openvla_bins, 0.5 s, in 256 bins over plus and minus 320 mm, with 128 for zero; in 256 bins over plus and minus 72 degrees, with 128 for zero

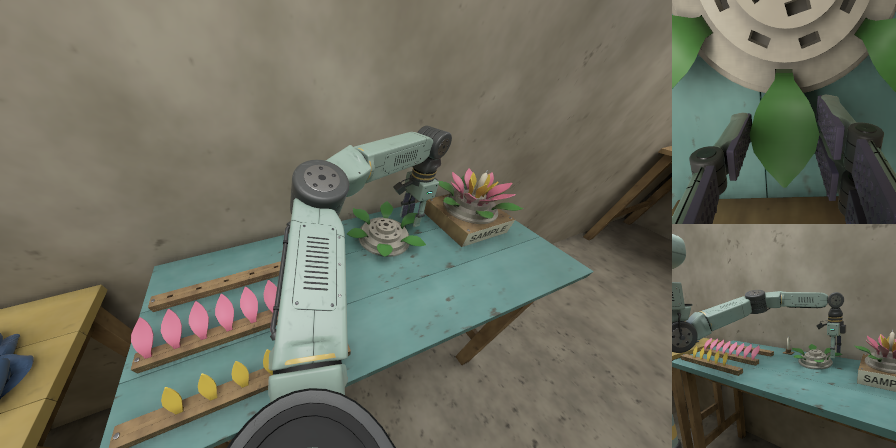R 249 -25 733, 2 74 67, -33 -63 71, 44. Base. Camera 1349, 0 -76 -65

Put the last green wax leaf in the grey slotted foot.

128 130 130 128 128 128 125 128 128 128
